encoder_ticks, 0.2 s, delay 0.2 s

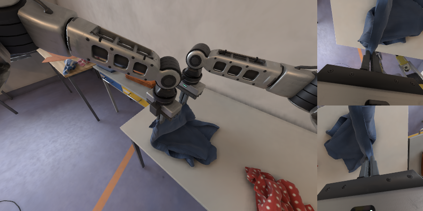R joints 82 32 -82 95 82 -89 -73, 476 -106 1012, 7 7 -99, 71 70 10, 4. L joints 111 7 -114 103 102 -70 44, 377 -7 1012, 8 7 -99, -70 -70 -10, 5. Torso joints 480. Base. Head 0 46. Camera 120 0 1354, 70 0 -72, 0 -100 0
2982,2418,1113,3132,2980,1039,1221,4,3310,2132,749,3219,3212,1256,2551,5,480,0,0,2048,2049,2570

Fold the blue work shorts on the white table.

2977,2476,1119,3164,2981,1040,1230,0,3301,2086,758,3168,3228,1254,2501,3,480,-4,0,2082,2049,2570
